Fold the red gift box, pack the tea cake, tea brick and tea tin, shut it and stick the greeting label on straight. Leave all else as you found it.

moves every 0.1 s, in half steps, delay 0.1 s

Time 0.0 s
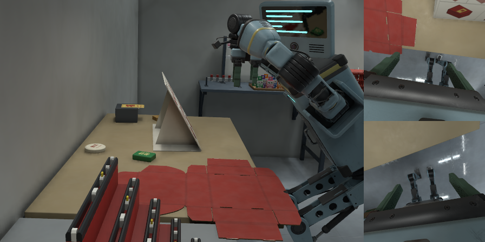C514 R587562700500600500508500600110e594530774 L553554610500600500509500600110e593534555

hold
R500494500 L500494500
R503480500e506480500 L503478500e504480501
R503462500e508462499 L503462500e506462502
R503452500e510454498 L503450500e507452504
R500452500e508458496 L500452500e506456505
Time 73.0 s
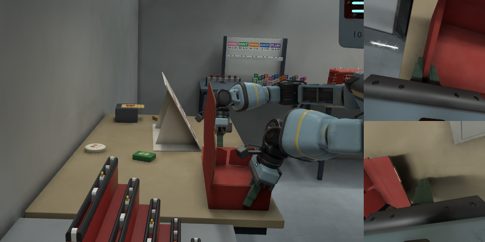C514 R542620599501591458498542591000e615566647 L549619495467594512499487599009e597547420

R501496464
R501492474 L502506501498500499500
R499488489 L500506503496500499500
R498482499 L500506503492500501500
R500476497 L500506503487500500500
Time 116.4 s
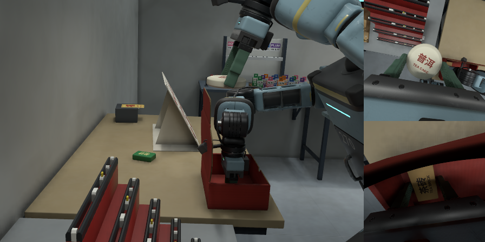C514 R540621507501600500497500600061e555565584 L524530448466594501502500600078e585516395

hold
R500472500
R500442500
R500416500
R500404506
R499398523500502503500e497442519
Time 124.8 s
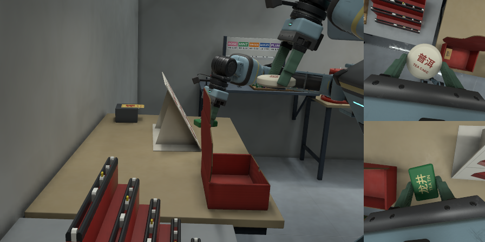C514 R528588591475596489464501593052e599550645 L554530457466594499499500600078e613516404

B478490503
hold
hold
hold
hold
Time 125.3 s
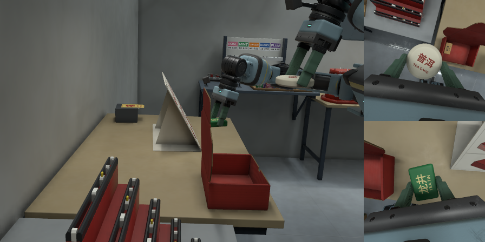C514 R535588594475596489463501593052e608550649 L562530459466594499498500600078e625516408

hold
hold
hold
hold
hold
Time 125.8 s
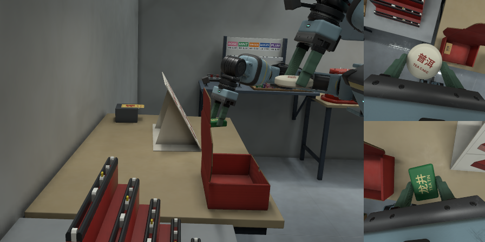C514 R535588593475596489463501593052e607550649 L562530459466594499498500600078e624516408

R501500496
R502504479500504500500
R505508454500510500500
R506510434500514500500
R507512420502516501500
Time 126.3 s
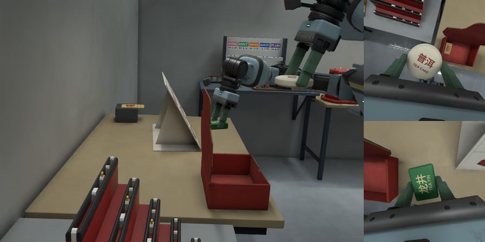C514 R535589587474596490468501595052e605550646 L562530459466594499498500600078e624516408

R509514408502518501500
R510516398500520500500e459498434
R510516398500520500500e458496425
R509516400500520500500e464498425
R510516411500518500500
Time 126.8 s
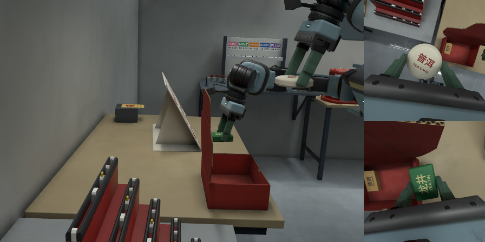C514 R538594561473596496485500599052e595551630 L562530459466594499498500600078e624516408

R508510423500514500500
R508510441500510500500
R505506457500508500500
R502504476500506500500
hold
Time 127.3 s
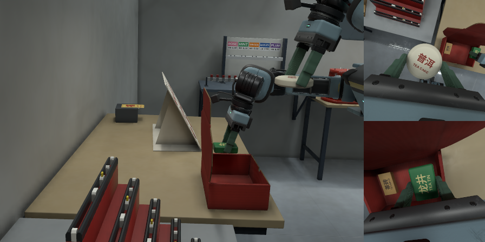C514 R539596544473596500497500600052e589551614 L562530459466594499498500600078e624516408

hold
hold
hold
R502520501
R502544501
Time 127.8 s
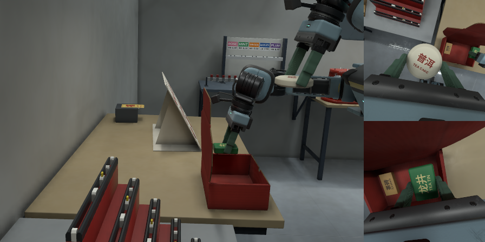C514 R539597543472596500497500600052e588552613 L562530459466594499498500600078e624516408

R499560502
R500564500e502526501
R500566500
R500558500
R500546500
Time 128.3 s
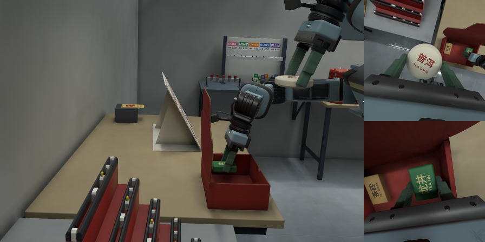C514 R539613543473596500497500600052e589559613 L562530459466594499498500600078e624516408

R500534500
R500522500
R502512501500500500512
R500504500
hold
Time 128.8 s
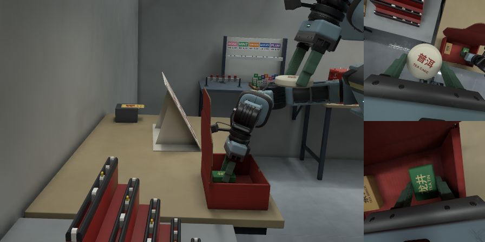C514 R539620543473596499497500600058e589564613 L562530459466594499498500600078e624516408

hold
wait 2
R502478501 L494518519500512500500
R502456501 L489536538500524500500
R500436500e496462502 L482554555500534500500
R500424500 L480564567500542500500
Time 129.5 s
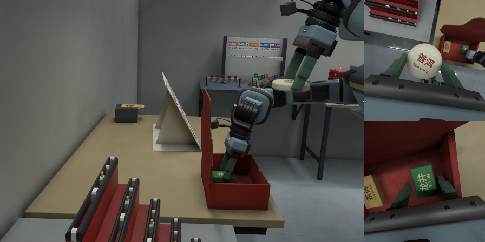C514 R539616544472596499497500600064e589562614 L561534463467594502507500600078e623518409

R499412502 L478574576500548500500
R498412506499502502500 L477578580500550500500
R490432521495508506500 L476580582500550500500e461534525
R483460538491514511500 L477582583500552500500e460530532
R481486544491514511500 L478578581500552500500
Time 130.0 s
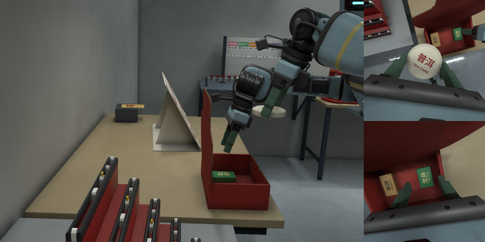C514 R539594545470595499500501600064e589551616 L555554484471594516549500587078e613526414

R483496538494512508500e513498537 L477580583500552500500
R490500521497508503500 L477580580502552501500
L480582580502552501500
L478580578500550503500
L478576578499550502500
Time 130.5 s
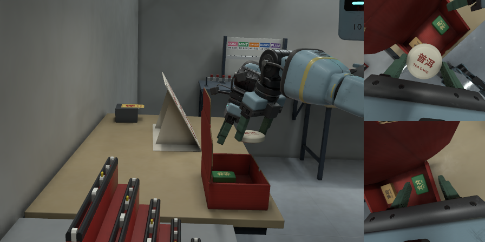C514 R535592553465593497509506599064e591551623 L550574504482594528582499557078e601538426

L482570571500546500500
L485560561500540500500e476534556
L488548545500532500500e481522550
L492536535500524500500
L494518519
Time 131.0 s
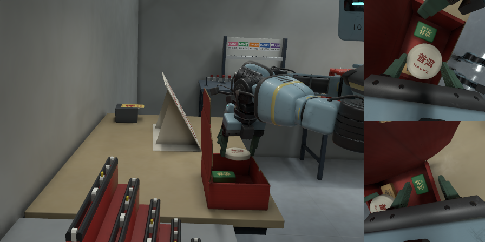C514 R535592553465594497509506599064e591551623 L545595524496594533599499515078e593548443

R502502501
L498498499500500503500
hold
hold
hold
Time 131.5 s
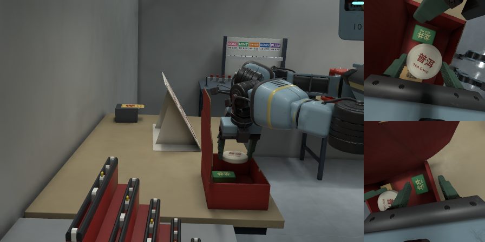C514 R535592553465594497509506599064e591551623 L545597527497594534600500510078e592550446

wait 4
L497522500501500498500
L497544500
L500560500
L502564501
L500564500e502528501
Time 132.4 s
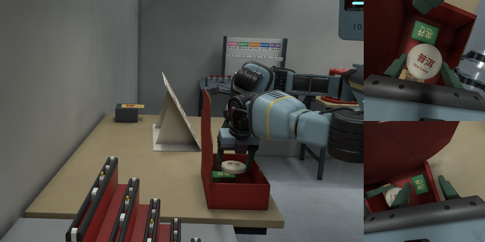C514 R535593553465594497509506599064e591551623 L544607527498594534600499510078e592554446

L500558500e500522503
L500546500
L500534500
L500520500
L501512498500500500512
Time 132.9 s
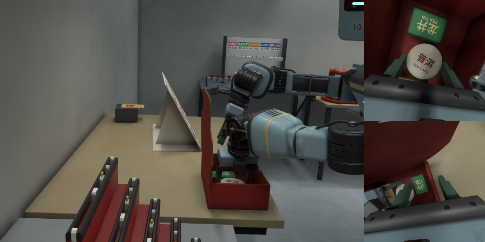C514 R535592553465594497509506599064e591551623 L544620527498594534600499510078e592561447

hold
hold
L500500500
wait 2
R491486516499488504496 L500476500
R482468534498476509490 L500448500
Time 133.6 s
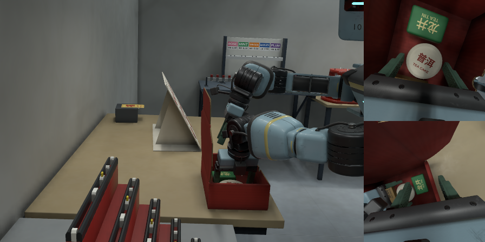C514 R535592553464593497507506600064e591551623 L545621527498594534600499510090e592562446

R474454549497466510500 L499422502
R469448555495456512495 L500408500500500500497e498450496
R466446550496448515500 L501398490504500501500e502448486
R468448541494444516500 L504394477510504501489e510456467
R471454525493442518500 L506400455519508503500
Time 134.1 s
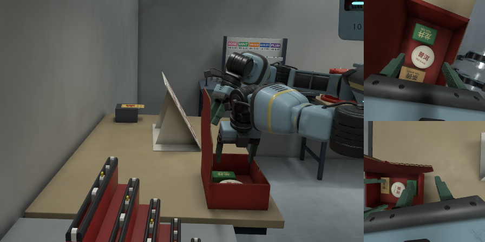C514 R527579567459588477467509594049e598549636 L544597526497593536600500510081e592551444

R474462512490440518496 L508410438526512504490
R479466503487442518500e510506513 L505414426530514502500
R484472497486442517500e503512503 L502420420530514499491
R488476495483442517500e495518493 L497428416528514495500
R491482492481442516497 L486438415526514491491
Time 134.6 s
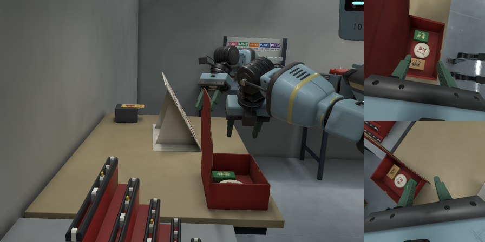C514 R522569569467578446421509561045e601551640 L545572507501581558600500498059e600548426

R494480492481442516500 L463450417528510492500
R495478490480444514500 L444462424528502495494
R495482493480448514500 L428482439527494499500
R498486493483454514500 L423498461523488504496
R500490497487464510500 L433508477517486504500e483500530
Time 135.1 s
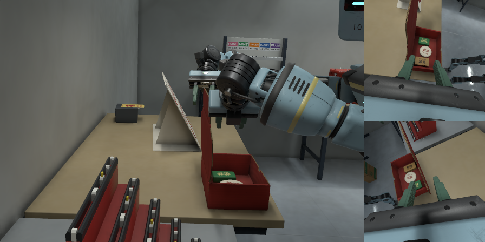C514 R520564567492562422401504513042e596555632 L531562487507563577600496494040e600549425

R501492498491474508500 L448508487512488505500
R501494498496486505500 L471504494
hold
L499500502500498500500
hold
